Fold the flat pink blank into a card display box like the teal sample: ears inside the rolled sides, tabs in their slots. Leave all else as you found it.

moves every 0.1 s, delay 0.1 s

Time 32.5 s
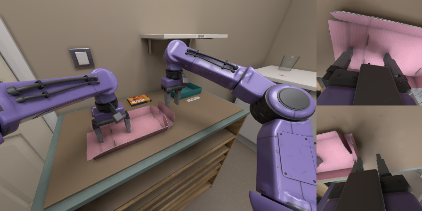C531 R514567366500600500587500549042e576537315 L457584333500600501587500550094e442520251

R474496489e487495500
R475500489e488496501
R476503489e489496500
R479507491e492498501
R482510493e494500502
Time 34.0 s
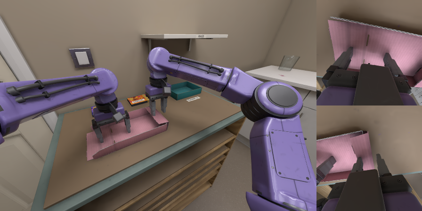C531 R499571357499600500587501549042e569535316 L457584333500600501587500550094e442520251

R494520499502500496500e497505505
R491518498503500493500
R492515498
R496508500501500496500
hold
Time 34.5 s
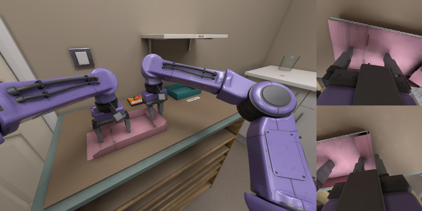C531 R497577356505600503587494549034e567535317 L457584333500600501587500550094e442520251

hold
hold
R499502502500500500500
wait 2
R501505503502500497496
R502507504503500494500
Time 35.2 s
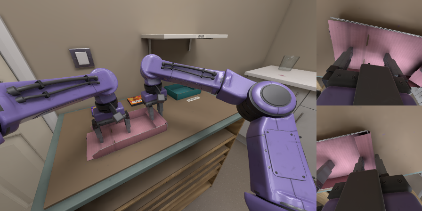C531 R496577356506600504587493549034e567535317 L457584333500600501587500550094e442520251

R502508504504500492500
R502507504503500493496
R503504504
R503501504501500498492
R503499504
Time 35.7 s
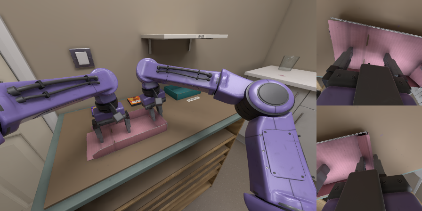C531 R498579357515599508586483549027e565534316 L457584333500600501587500550094e442520251

R503499504500500500490
R502499504498500504490
R501500503496500508494
R499500501494500510500
R499501501494500510500
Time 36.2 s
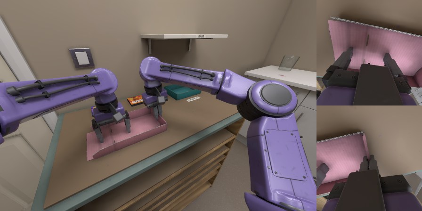C531 R499578357510599506586489549008e567535316 L457584333500600501587500550094e442520251

R499504502496500507500e510510504
R499508502498500503497e506509504
R499512502
R499514502
R500515502500500500507
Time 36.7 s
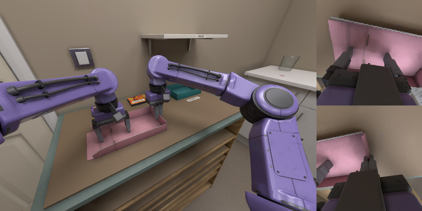C531 R499578357500600500587500550005e571538318 L457584333500600501587500550094e442520251

hold
hold
R500512502499500499500
hold
hold
hold
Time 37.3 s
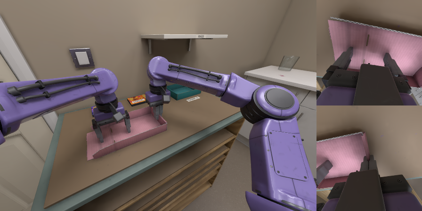C531 R499579358499600501587500549006e571538318 L457583333500600501587500550094e442520251

R500507502498500499524 L500504500
R500503502499500499540 L499494500499500499476
R499503502500500498540 L496479502
R499500500501500497540 L491464505500500500460
R499505498502500497532 L480462509503500502460
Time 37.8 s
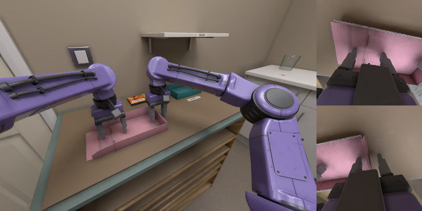C532 R499580357501600501587499549062e571538317 L456579333500600500587500550055e442519249

R500510499502500497500 L467472517505500503460
R500512500 L457486525507500504500
R500511501 L453497529507500504500
R500509500 L457506529507500504500
R500511500500500499500 L466510528507500504500
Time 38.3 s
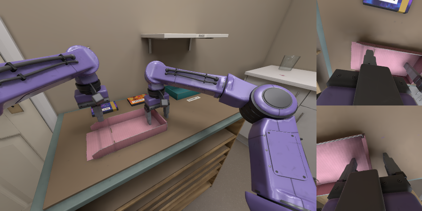C531 R499583357503600503587496549079e571538317 L440570342496600508587500550000e438522253

L479510520505500503500
L491506511
hold
hold
hold
hold
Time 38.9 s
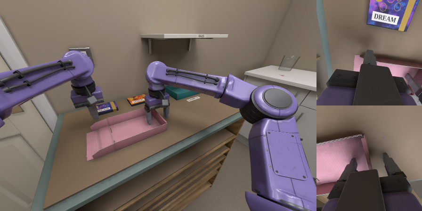C531 R498583357502600502587497549079e571538318 L432573348492599514587500550000e435526257

hold
L500501502
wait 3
L499517502
L500530499
L508528484498500499500
L519514470496500498500e500480477
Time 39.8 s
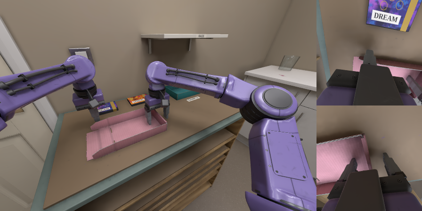C531 R498583357502600502587497549079e571538318 L433577348492599513587500549000e435526257

L532503468495500497500
L541501478494500497500
L544501497494500497500
L541501514494500497500
L529502526494500496500
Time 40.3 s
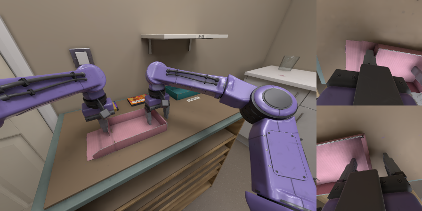C531 R499583357502600502587497549079e571539318 L447581338496600507587500550000e439521252

L518502529494500496500
L508502522e501533530
L501500510e495516513
L495491485
L491482463
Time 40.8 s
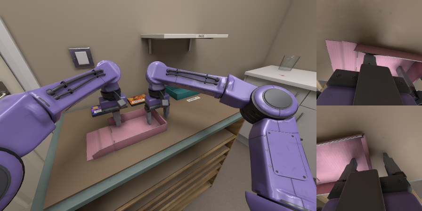C531 R498583357502600502587498549079e571539318 L455581347500600499587500550000e442534265

L492478453
L495481456
L498485462
L499487463
L501492458e490480461
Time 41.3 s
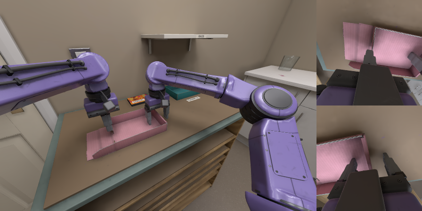C531 R498583357502600502587497549079e571539318 L453573330500600501587500550000e437518247

L504498453e479483460
L509507448e469489462
L513514449e463496468
L510524465e464504486
L503530487e467511506
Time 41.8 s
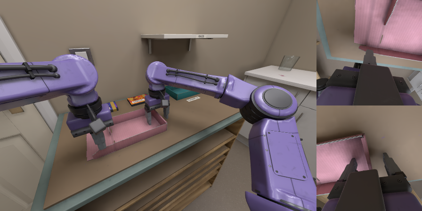C531 R498583357502600502587497549079e571539318 L457573308500600501587500550000e428511230

L491524515e475516524
L483513535e487517532
L489504547e503516537
L502502548
L520501540
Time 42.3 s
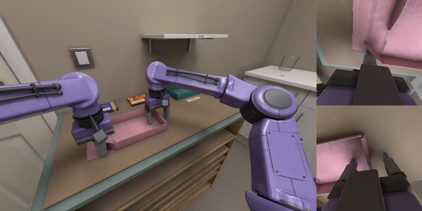C531 R499583357502600502587497549079e571539318 L454581314500600500587500550000e419517238

L532501529
L537501513
L534501502
L522500497
L508498499
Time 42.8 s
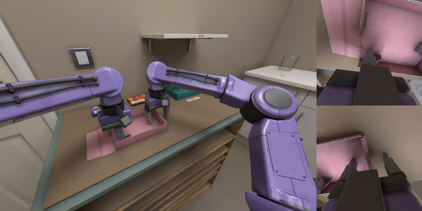C531 R498583357502600502587498549079e571539318 L466581325500600500587500550000e430520249

L483491507e491503501
L462482514e483505502
L448474511e478503497
L446473502500500500520e477499489
L444483491e471497481
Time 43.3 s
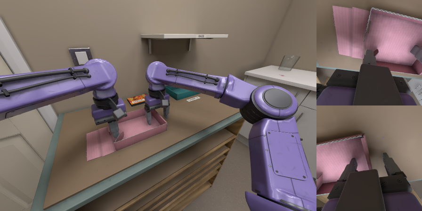C531 R499583357502600502587498549079e571539318 L458575327500600500587500550000e427521249

L442497485500500500516e466498476
L450508483e467499477
L462514484499500500511e473501480
L471516486e478502484
L474518487e480504485
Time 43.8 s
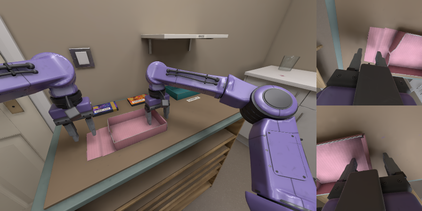C531 R499583357502600502587497549079e571539318 L435573321501600501587499550042e413520240

L479525490e482505489
L485531493e484507493
L492525497
hold
hold
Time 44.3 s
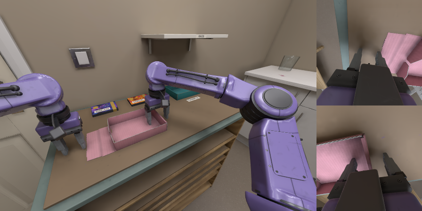C531 R499583357502600502587497549079e571539318 L427584316500600500587500550042e405523235

hold
L504502503500500500500
L507502505
L508497505
L505492504
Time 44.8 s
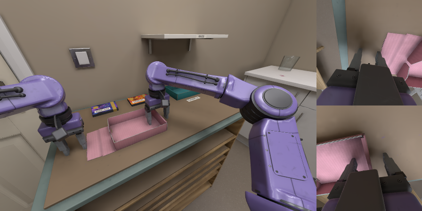C531 R499583358502600502587497549079e571539318 L428584316500600500587500550041e406523236

L500493501
L496498499
L495505499
L497509500
L503508503
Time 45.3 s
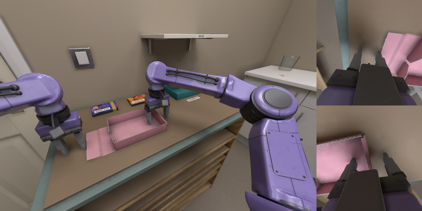C531 R498583357502600502587497549079e571538318 L427583316500600500587500550042e406522235

L507503505
L507495505
L505487504e504499502
L507478505e506497502
L510473507e509496503
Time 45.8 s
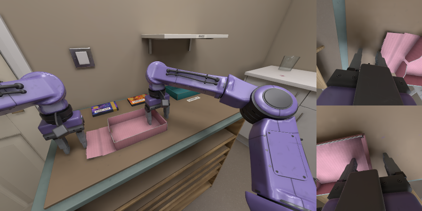C531 R499583357502600502587497549079e571538318 L428581316500600500587501550041e407522236

L513473509
L516475510
L519478512
L522481514
L524485515
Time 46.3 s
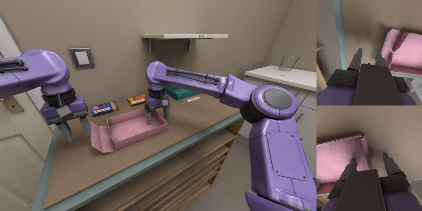C531 R499583357502600502587497549079e571538318 L435569320500600500587500550042e413520239

L524489515
L525493515
L525495515
L525499515
L523502515e515506516
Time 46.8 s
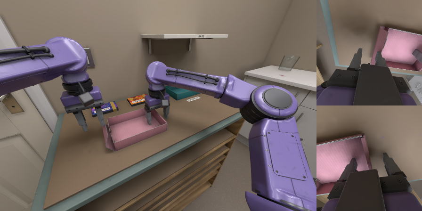C531 R499583357502600502587497549079e571539318 L445565326500600500587500550042e423520245

L520507513e511507514
L516510511
L512513508
L508515506
L504516504
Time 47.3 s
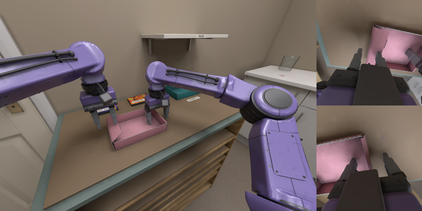C531 R498583357502600502587497549079e571538318 L453568331500600500587500550042e428522251

L501517502
L499516501
L499515501499500501492
L503513503498500503500
L506513505496500506500
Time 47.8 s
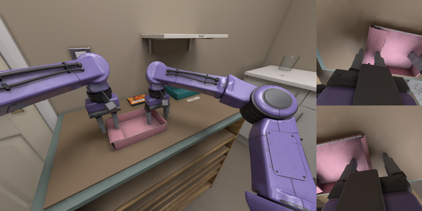C531 R498583357502600502587497549079e571539318 L454574331500600500587500550034e427523252

L506511505496500505500
hold
hold
hold
hold
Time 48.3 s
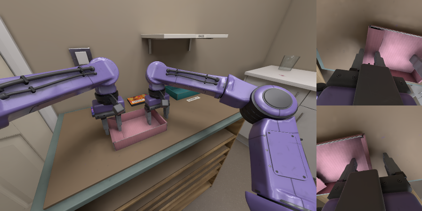C531 R498583357502600502587497549079e571539318 L456577332494600496587507550034e432524255

hold
hold
L499504501498500503496
L497507500497500506500
L496508500496500508500
L496507500496500507496
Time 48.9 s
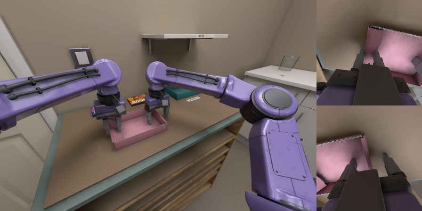C531 R498583357502600502587497549079e571539318 L456578332490599494586512549030e433525256

L496503500
L496501500499500502490
L495499499500500501492
L496499500500500500491
L497499500502500496490
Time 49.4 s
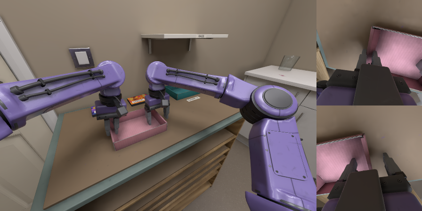C531 R498583357502600502587498549079e571538318 L454578331485599492585517549018e436525257

L497499500504500492492
L498500501505500490493e477497491
L499501501505500490500
L500504502503500493500
L500508502
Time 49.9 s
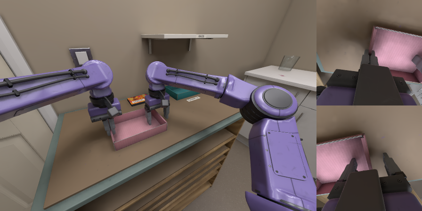C531 R499583357502600502587497549079e571539318 L454578331499600500587501549006e428523253

L500512502499500500497
L500514502499500500500
L500515502
L500515502499500500507
hold
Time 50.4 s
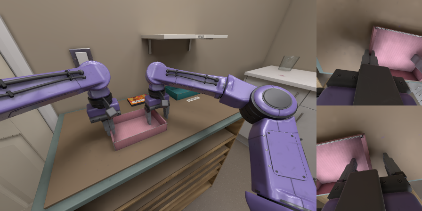C531 R498583358502600503587497549079e571539318 L454578332500600501587500550005e426523253

hold
hold
hold
hold
R499503501498499499500 L500505501499500500534
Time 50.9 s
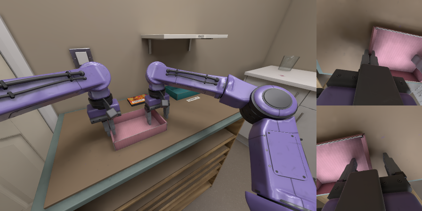C531 R498583358502600503587497549079e571539318 L454579331500600501587500550006e426523253

R499494502497499501500e500502501 L500498501
R499484502498499502500 L500487501
R500473501 L500473499
R501466498 L500469497
R502464498 L500471496
